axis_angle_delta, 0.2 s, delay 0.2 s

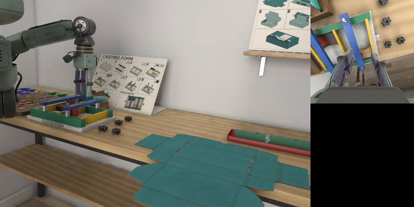R 559 -44 986, 0 0 -100, -28 -96 0, 48. Base. Camera -207 -740 1173, 87 44 -22, 46 -89 6

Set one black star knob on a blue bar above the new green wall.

position: -1.9 -7.2 -3.2; rotation: 0.00 0.00 -1.00 44.4
base: 0.0 0.0 0.0
